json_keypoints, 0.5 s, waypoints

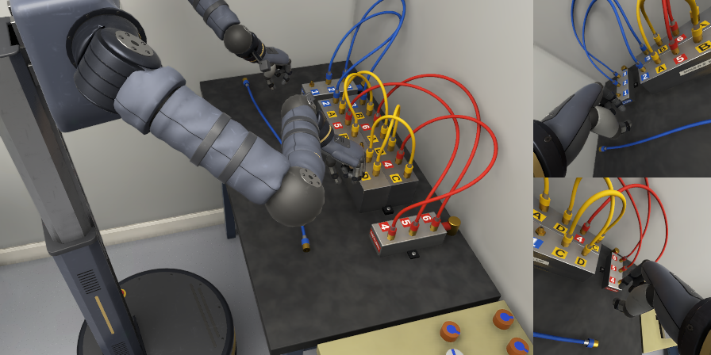R 513 -238 1028, 1 -15 -99, 89 -45 8, 10, tips 15 29 124, 15 64 125, 7 44 74, -10 40 66, -21 39 60. L 537 188 1011, 10 9 -99, -99 -11 -11, 10, tips 15 -29 125, 15 -65 125, 6 -44 74, -10 -40 66, -21 -39 59. Base. Camera 9 -914 1888, 28 63 -72, 91 -41 0
{"right": {"points": [511.5, -220.7, 1146.3, 499.9, -231.4, 1026.4, 526.6, -245.0, 1028.8], "thumb": [15.1, 28.9, 123.9], "index": [15.3, 64.1, 125.3], "middle": [6.7, 43.9, 74.1], "ring": [-9.7, 40.1, 66.1], "little": [-21.5, 38.6, 59.8]}, "left": {"points": [525.4, 177.0, 1130.0, 522.2, 185.8, 1009.4, 552.1, 189.3, 1012.7], "thumb": [15.3, -28.8, 124.6], "index": [15.4, -64.5, 125.4], "middle": [6.2, -43.6, 74.3], "ring": [-9.6, -40.4, 66.3], "little": [-21.3, -38.9, 59.4]}, "base": [0.0, 0.0, 0.000]}

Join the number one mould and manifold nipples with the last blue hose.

{"right": {"points": [452.2, -177.8, 1043.7, 418.9, -234.4, 942.1, 447.4, -244.8, 943.0], "thumb": [14.5, 28.3, 124.6], "index": [15.2, 63.9, 125.3], "middle": [6.6, 44.1, 73.7], "ring": [-9.8, 40.1, 65.6], "little": [-21.3, 38.6, 59.7]}, "left": {"points": [520.5, 300.8, 1039.6, 514.8, 366.4, 938.2, 545.0, 364.0, 939.5], "thumb": [15.4, -28.7, 124.6], "index": [14.4, -64.5, 125.4], "middle": [6.1, -43.8, 74.6], "ring": [-9.7, -40.4, 66.4], "little": [-20.6, -39.0, 59.1]}}
